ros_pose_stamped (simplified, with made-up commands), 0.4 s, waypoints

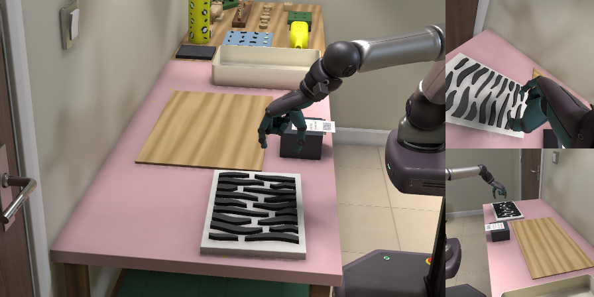R 452 416 150, 0 0 -100, 99 -13 0, 40, tips 15 9 124, 15 84 125, 7 43 74, -10 40 66, -21 40 59. Base. Camera 428 1778 774, 10 -90 -42, -99 -12 2
pose: {position: {x: 0.4521, y: 0.4163, z: 0.1500}, orientation: {x: 0.751, y: 0.661, z: -0.001, w: 0.002}}
gripper: {position: 0.0398}
thumb: {thumb_x: 0.0145, thumb_y: 0.0090, thumb_z: 0.1240}
index: {index_x: 0.0151, index_y: 0.0844, index_z: 0.1252}
middle: {middle_x: 0.0066, middle_y: 0.0433, middle_z: 0.0742}
ring: {ring_x: -0.0097, ring_y: 0.0403, ring_z: 0.0658}
little: {little_x: -0.0211, little_y: 0.0396, little_z: 0.0592}
base: {forward: 0.0000, left: 0.0000, turn_left: 0.000}

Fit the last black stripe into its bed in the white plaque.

finished: true
